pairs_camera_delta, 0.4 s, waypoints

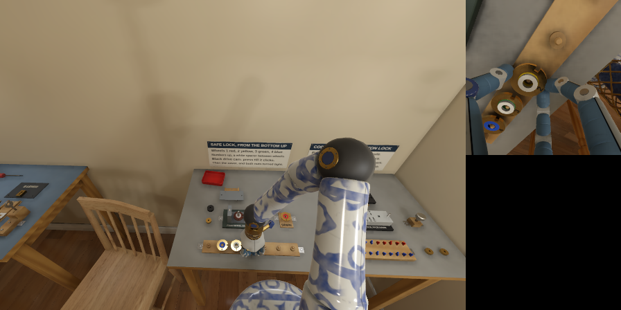R 73 386 753, 1 77 64, 8 63 -77, 30, tips 0 -50 147, 9 5 146, -8 4 146. Base. Camera 805, 0 -77 -64

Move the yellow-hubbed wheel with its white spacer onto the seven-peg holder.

position x=+0 y=+4 z=+4 rotation rx=+0.1 ry=-0.1 rz=+0.1 grip=-15 thumb thumb_x=+0 thumb_y=+11 thumb_z=-1 index index_x=-4 index_y=-7 index_z=-3 middle middle_x=+4 middle_y=-7 middle_z=-3 | base forward=+0 left=+0 turn_left=+0.0
